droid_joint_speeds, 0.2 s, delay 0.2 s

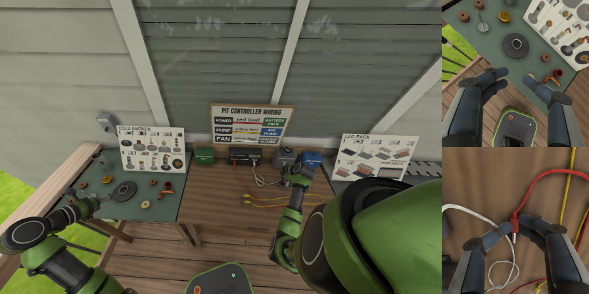R joints 45 6 100 22 -72 145, 444 -530 22, 0 0 -100, -98 19 0, 10, tips 0 -14 144, 12 13 146, -12 13 146. L joints 36 4 132 58 -105 92, 498 368 231, 57 8 -82, 30 -95 12, 23, tips 0 20 145, 12 -20 147, -12 -20 147. Torso joints 677. Base. Head -17 46. Camera 110 -24 824, 66 -21 -72, -30 -95 0

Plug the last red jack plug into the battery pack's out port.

[-0.01, -0.01, -0.03, 0.00, 0.03, -0.01, 0.83, 0.000, -0.005, 0.000, 0.000, 0.000, 0.000, 0.000, 0.000, 0.000, 0.00, 0.00, 0.00, 0.00, 0.00, 0.00, 0.82, 0.000, 0.000, 0.000, 0.000, 0.000, 0.000, 0.000, 0.000, 0.000, 0.000, 0.000, 0.000, 0.00, 0.00, 0.00]
